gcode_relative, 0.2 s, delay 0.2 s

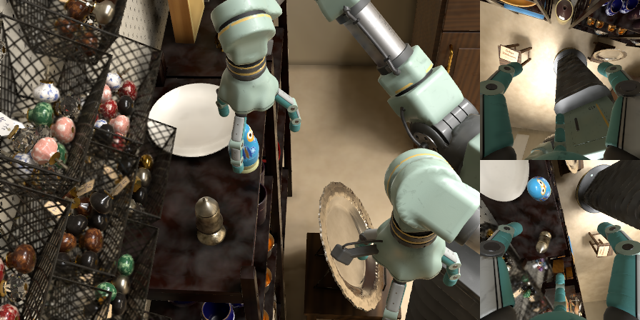R 348 -389 212, 1 1 -100, -2 100 1, 128, tips 0 -72 147, 62 36 147, -62 36 147. L 385 -28 218, 1 -2 -100, -2 -100 2, 128, tips 0 72 147, 62 -36 147, -62 -36 147. Camera 836 264 1176, -35 -51 -79, -76 64 -7

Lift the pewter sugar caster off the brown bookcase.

T1 G91 G1 X-0.3 Y1.6 Z0.1 A1.3 B-3.2 C4.0 S102.0
T1 M100 (thumb) 0.0 3.5 0.2
T1 M100 (index) -5.1 -3.1 0.2
T1 M100 (middle) 5.1 -3.1 0.2
T2 G91 G1 X6.8 Y-35.8 Z-11.9 A-4.8 B-3.6 C-5.1 S101.0
T2 M100 (thumb) 0.0 -3.0 0.1
T2 M100 (index) -5.2 3.7 0.0
T2 M100 (middle) 5.7 3.0 -0.1
